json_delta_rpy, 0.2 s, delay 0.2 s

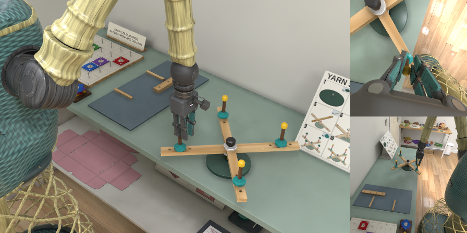R 432 -405 164, 2 -3 -100, -100 -1 -2, 19. Base. Camera -489 -1147 1109, 61 52 -60, 66 -75 2

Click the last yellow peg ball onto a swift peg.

{"arm": {"grip": 0.33}}
